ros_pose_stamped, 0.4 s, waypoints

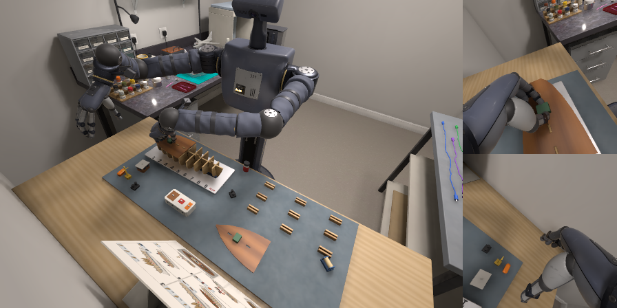R 618 -304 234, 0 0 -100, 100 0 0, 96, tips 15 -12 123, 21 106 124, 4 106 125, -13 107 122, -28 104 102. L 450 -186 110, -34 1 -94, 4 100 0, 7, tips 16 -31 124, 15 -61 125, 7 -45 62, -10 -42 56, -22 -42 51. Base. Camera 963 327 671, -67 -30 -67, -45 89 6
right_pose: {position: {x: 0.6178, y: -0.3041, z: 0.2343}, orientation: {x: -0.707, y: -0.707, z: 0.000, w: 0.000}}
right_gripper: {position: 0.0960}
right_thumb: {thumb_x: 0.0150, thumb_y: -0.0121, thumb_z: 0.1231}
right_index: {index_x: 0.0211, index_y: 0.1057, index_z: 0.1242}
right_middle: {middle_x: 0.0040, middle_y: 0.1063, middle_z: 0.1253}
right_ring: {ring_x: -0.0125, ring_y: 0.1067, ring_z: 0.1216}
right_little: {little_x: -0.0282, little_y: 0.1044, little_z: 0.1022}
left_pose: {position: {x: 0.4502, y: -0.1862, z: 0.1098}, orientation: {x: -0.018, y: -0.985, z: -0.002, w: 0.171}}
left_gripper: {position: 0.0068}
left_thumb: {thumb_x: 0.0155, thumb_y: -0.0309, thumb_z: 0.1240}
left_index: {index_x: 0.0155, index_y: -0.0607, index_z: 0.1253}
left_middle: {middle_x: 0.0066, middle_y: -0.0448, middle_z: 0.0624}
left_ring: {ring_x: -0.0099, ring_y: -0.0423, ring_z: 0.0559}
left_little: {little_x: -0.0220, little_y: -0.0417, little_z: 0.0507}
base: {forward: 0.0000, left: 0.0000, turn_left: 0.000}

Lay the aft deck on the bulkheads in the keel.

right_pose: {position: {x: 0.6178, y: -0.3043, z: 0.2342}, orientation: {x: -0.707, y: -0.707, z: 0.000, w: 0.000}}
right_thumb: {thumb_x: 0.0149, thumb_y: -0.0120, thumb_z: 0.1231}
left_pose: {position: {x: 0.4504, y: -0.1864, z: 0.1056}, orientation: {x: -0.017, y: -0.985, z: -0.002, w: 0.171}}
left_gripper: {position: 0.0000}
left_thumb: {thumb_x: 0.0163, thumb_y: -0.0409, thumb_z: 0.1210}
left_index: {index_x: 0.0170, index_y: -0.0505, index_z: 0.1221}
left_middle: {middle_x: 0.0066, middle_y: -0.0448, middle_z: 0.0623}
left_ring: {ring_x: -0.0104, ring_y: -0.0418, ring_z: 0.0566}
left_little: {little_x: -0.0215, little_y: -0.0419, little_z: 0.0513}
